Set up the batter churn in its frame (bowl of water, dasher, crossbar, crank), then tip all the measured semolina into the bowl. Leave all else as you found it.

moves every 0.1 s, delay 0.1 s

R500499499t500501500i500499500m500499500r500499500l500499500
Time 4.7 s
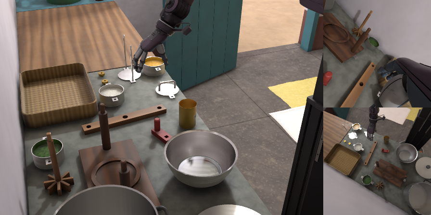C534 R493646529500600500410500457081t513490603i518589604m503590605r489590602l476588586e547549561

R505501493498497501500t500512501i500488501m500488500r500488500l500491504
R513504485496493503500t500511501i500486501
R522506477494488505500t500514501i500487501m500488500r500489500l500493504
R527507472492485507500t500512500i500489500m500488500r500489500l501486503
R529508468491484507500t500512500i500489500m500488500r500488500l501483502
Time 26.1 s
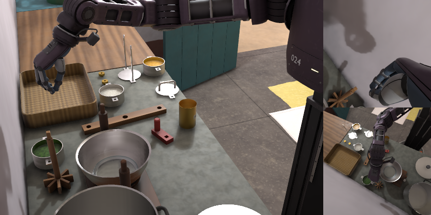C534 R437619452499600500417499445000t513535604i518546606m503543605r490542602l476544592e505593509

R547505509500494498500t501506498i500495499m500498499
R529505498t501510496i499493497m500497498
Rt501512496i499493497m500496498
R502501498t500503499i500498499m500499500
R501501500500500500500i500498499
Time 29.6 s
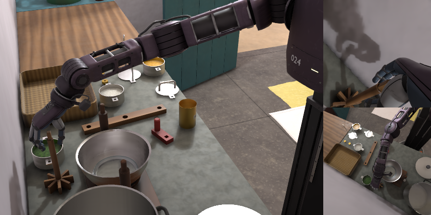C534 R428659445500600500410500457032t513517604i518561606m503562605r489562602l477563591e507605489

hold
Rt500505500i500494500m500495500r500494500l500494500
R502499500
R502499501t500505500i500493499m500495500r500494500
Rt500504500i500493499m500495500r500494500l500495500
Rt500503500i500494500m500495500r500494500l500495500
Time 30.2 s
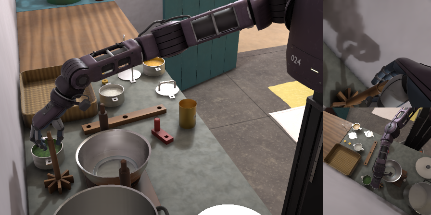C534 R428658445500600500410500457022t513522604i518555606m503557605r489556602l477558592e507605489

Rt500503500m500495500r500494500l500495500
Rt500504500i500496500m500495500r500494500l500495500
Rt500504500i500494500m500495500r500494500l500495500
Rt500499500i500499500m500495500r500494500l500495500
Rm500495500r500495500l500495500
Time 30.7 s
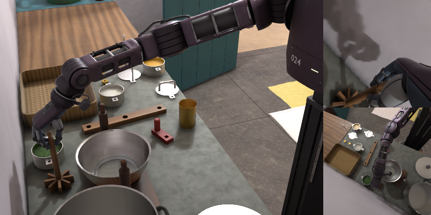C534 R428658445500600500410500457012t513525605i518550606m503550605r489547603l477550592e507605489

Ri499500499m500495500l500495500
Rt500502500i499498499r500497499l500495500
Rt500507499i499495499m500500499
Rt500510498i500495499
R501493499t501510498i500494499m500500499
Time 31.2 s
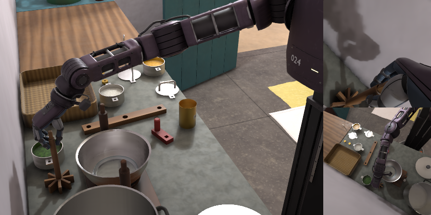C534 R428658445500600500410500457010t513524605i517549606m503545606r489541602l476543592e507605489

R501483499i500494498m500498499
R501469499t501509498i499492498m501496499r501499500l501499500
R502457500i499492497e494481513
R502449500e494476513
R502446500t501511497i500492497
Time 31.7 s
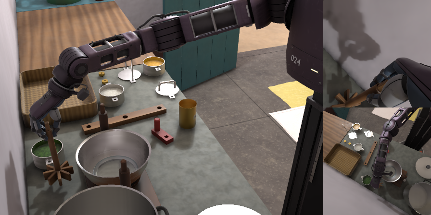C534 R428648445500600499410500457009t512526605i518548606m504546606r490540602l477542592e505601492

R504446500t502512496i500492497
R507446500500499500500t502514496i499491497m500496498
R519455501500496500500
R535467504500493500500t501513496
R549484507500491500500
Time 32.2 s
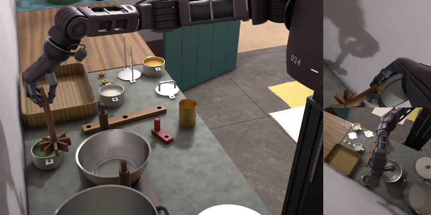C534 R431624445500600499411499455008t513526605i518548606m504546606r490540602l477542592e503591498

R556495508501490500500e509501547
R558503507501489499500e511496545
R559506506500489499500
R553513505500490499500
R543525504500492499500
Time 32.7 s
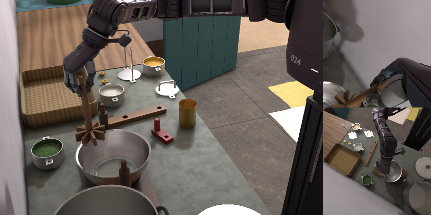C534 R456620449499600500419499441008t513526605i517549606m504546605r490540602l477542592e508591519

R528535502500494499500
R513540500
R504540499t501510497m500497499
R501539499t501509498i500492497
R501535499
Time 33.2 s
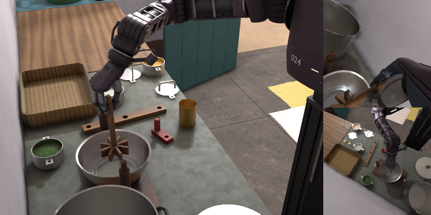C534 R468636450499600500424500435008t513526605i517549606m503546606r490540602l477542592e513598526

R502528499
R502517499m500498499
R501507500
R501502500
hold
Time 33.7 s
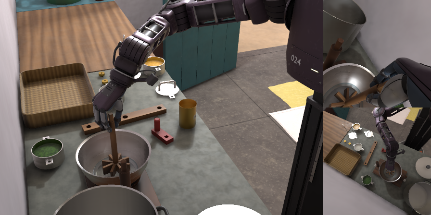C534 R468648449500600500424500435009t513525605i518548606m503545606r490540602l477542592e514603526

hold
R500505499
R499511499499500500500
R500513499
R501510500
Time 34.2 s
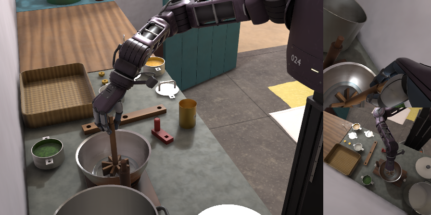C534 R467650449500600500424500435009t513525605i518548606m503546606r490540602l477542592e514604526

R501506500
hold
hold
R501501499t501508498i499494498
R501502499t500503500i500498500m500499500
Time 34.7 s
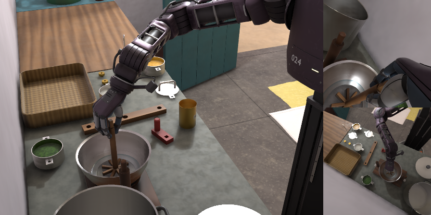C534 R467653449500600499424499435009t513525605i518548606m503545606r490540602l477542592e515605526

Rt500499500i500501500m500501500r500501500l500501500
R501501500t500497500i500503500m500504500r500504500l500503500
R501499500t500495500i500505500m500506500r500506500l500505500
R501495499t500485499i500518499m500519500r500523500l500521500
R501484499t500485499i500519499r500522501l499523501
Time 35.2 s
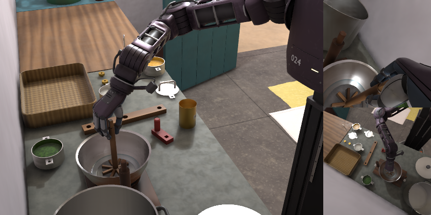C534 R467654450500600499424499435015t512522605i518551606m503549605r490543602l477544592e515605526

R501474499t500490499m500516499
R501464500500499500500i500506500r500511500l501511499
R502460500500497500500m500504500l501506499
R504463501500490500500
R507469501500484500500l500502500
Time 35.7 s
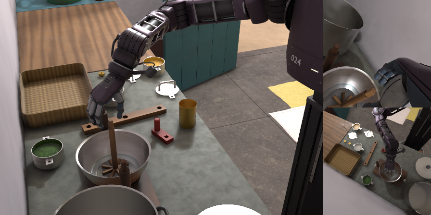C534 R467641450500600499425499434047t512509604i518570606m503568605r490568602l477569592e513600527

R507476502500480500500
R507481502500479500500
R507485501500480500500
R507486501500482500500
R505491501500489500500
